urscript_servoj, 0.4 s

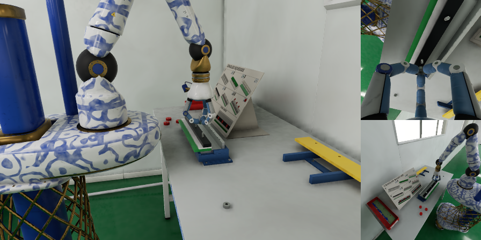R joints -9 20 2 134 -2 27 18, 377 60 116, 0 -1 -100, 100 -8 0, 12, tips 0 -14 132, 13 7 132, -12 7 132. Torso joints 576. Base. Camera 165 -772 406, 16 94 -30, 98 -18 -4
servoj([-0.1635, 0.3408, 0.0322, 2.3374, -0.0400, 0.4694, 0.3063])
rq_move(233)
set_thumb([0.000, -0.014, 0.132])
set_index([0.013, 0.007, 0.132])
set_middle([-0.012, 0.007, 0.132])
set_torso([0.576])
set_base([0.000, 0.000, 0.0000])

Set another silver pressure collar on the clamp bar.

servoj([-0.3939, 0.3983, 0.0518, 2.2366, -0.0434, 0.5073, 0.5555])
rq_move(255)
set_thumb([0.000, -0.009, 0.129])
set_index([0.004, 0.004, 0.126])
set_middle([-0.003, 0.003, 0.126])
